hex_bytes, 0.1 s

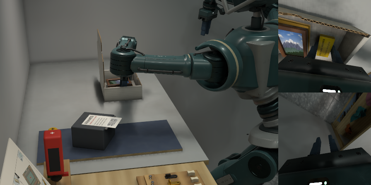R 321 543 2136, -12 99 9, -60 0 -80, 26. L -78 687 1710, -13 99 -2, 16 0 -99, 41. Base. Camera 1505, 0 38 93, 100 1 0

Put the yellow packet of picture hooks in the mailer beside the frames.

800800800800803911C31800800800800800800A5B800800800
